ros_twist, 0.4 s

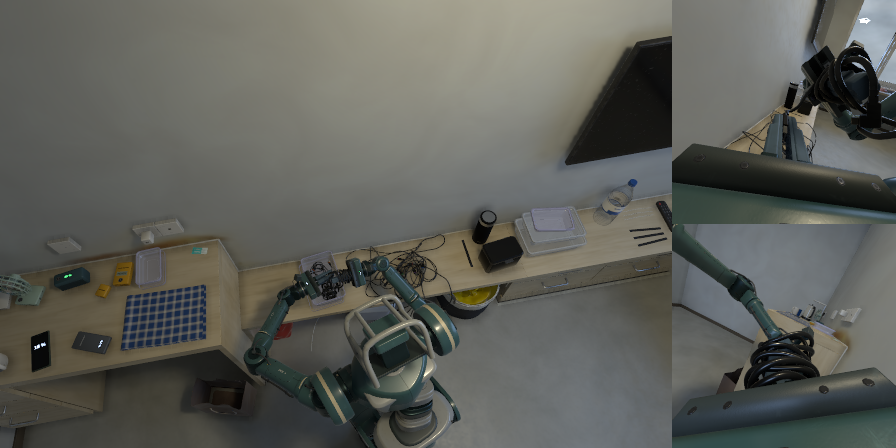R 442 -23 340, 14 98 14, 77 -19 61, 0. L 503 -34 272, -3 -100 0, -100 3 1, 7. Base. Camera -224 236 1998, 46 -21 -86, -51 -86 -7

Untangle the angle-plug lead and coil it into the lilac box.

right_twist: {linear: {x: 0.002, y: 0.000, z: 0.003}, angular: {x: 0.00, y: 0.04, z: 0.00}}
right_gripper: {position: 0.000}
left_twist: {linear: {x: -0.004, y: -0.001, z: -0.004}, angular: {x: 0.01, y: 0.00, z: -0.02}}
left_gripper: {position: 0.000}
cmd_vel: {linear: {x: 0.000, y: 0.000}, angular: {z: 0.000}}
